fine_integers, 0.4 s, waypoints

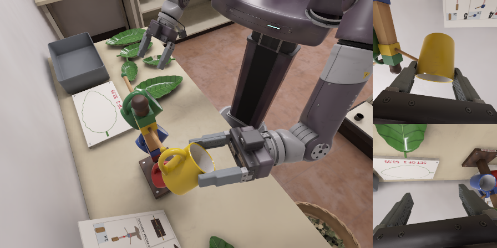R 451 -218 231, 71 -1 -70, 1 100 0, 94. L 683 188 339, 79 -61 3, 60 78 20, 71. Base. Camera 813 278 694, -41 -39 -82, -65 76 -2
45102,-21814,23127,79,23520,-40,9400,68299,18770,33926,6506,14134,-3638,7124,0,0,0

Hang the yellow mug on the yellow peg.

45089,-21814,23135,80,23520,-42,9400,68181,17392,33264,6392,14038,-3719,6100,-4,1,1
